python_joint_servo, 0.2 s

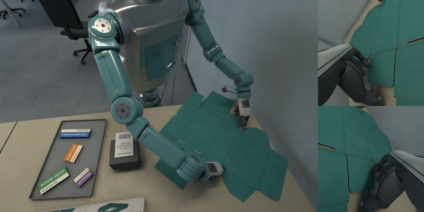R joints 62 20 -55 41 88 -48 -66, 645 -176 779, 15 1 -99, 48 87 8, 30, tips 14 16 107, 16 78 107, 6 44 74. L joints 35 23 -30 83 37 -55 -18, 577 176 779, 14 5 -99, -78 63 -8, 31, tips 14 -15 107, 16 -78 108, 6 -44 74. Torso joints 299. Base. Camera 622 -446 1464, -47 41 -78, 66 75 0
right.servo_j([1.084, 0.349, -0.963, 0.707, 1.532, -0.830, -1.146])
right.gripper.move(0.030)
right.move_thumb(0.014, 0.016, 0.107)
right.move_index(0.016, 0.078, 0.107)
right.move_middle(0.006, 0.044, 0.074)
left.servo_j([0.603, 0.402, -0.525, 1.449, 0.648, -0.957, -0.312])
left.gripper.move(0.031)
left.move_thumb(0.014, -0.015, 0.107)
left.move_index(0.016, -0.078, 0.108)
left.move_middle(0.006, -0.044, 0.074)
torso.move(0.299)
base.move(0.000, 0.000, 0.000)

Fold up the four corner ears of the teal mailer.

right.servo_j([1.080, 0.353, -0.965, 0.726, 1.529, -0.827, -1.131])
right.move_thumb(0.016, 0.016, 0.107)
right.move_middle(0.006, 0.044, 0.075)
left.servo_j([0.603, 0.399, -0.526, 1.452, 0.647, -0.955, -0.308])
left.gripper.move(0.030)
left.move_thumb(0.017, -0.016, 0.107)
